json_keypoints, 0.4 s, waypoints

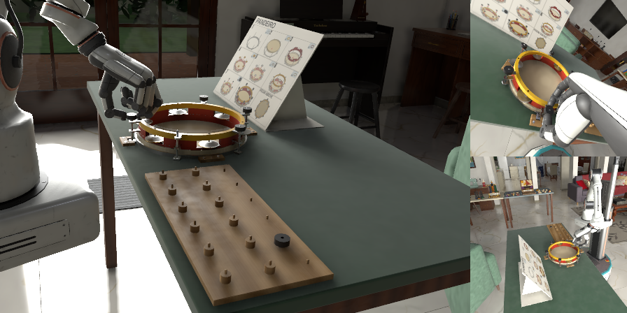R 466 310 56, 1 1 -100, 83 -56 0, 8, tips 23 44 154, 25 85 156, 9 61 95, -14 57 85, -30 57 77. Base. Camera -70 -664 426, 62 69 -38, 76 -65 6
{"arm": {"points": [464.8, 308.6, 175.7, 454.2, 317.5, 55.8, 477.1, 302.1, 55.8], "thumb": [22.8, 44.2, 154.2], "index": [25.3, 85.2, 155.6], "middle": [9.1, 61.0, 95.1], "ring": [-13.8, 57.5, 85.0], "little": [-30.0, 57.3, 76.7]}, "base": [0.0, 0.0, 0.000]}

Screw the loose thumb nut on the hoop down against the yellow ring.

{"arm": {"points": [463.4, 312.3, 175.1, 461.8, 322.0, 55.0, 465.0, 302.2, 55.1], "thumb": [25.8, 55.4, 151.3], "index": [26.3, 78.2, 153.2], "middle": [9.1, 62.0, 90.4], "ring": [-13.7, 58.7, 80.4], "little": [-30.2, 58.6, 72.8]}, "base": [-0.1, -0.3, 0.000]}
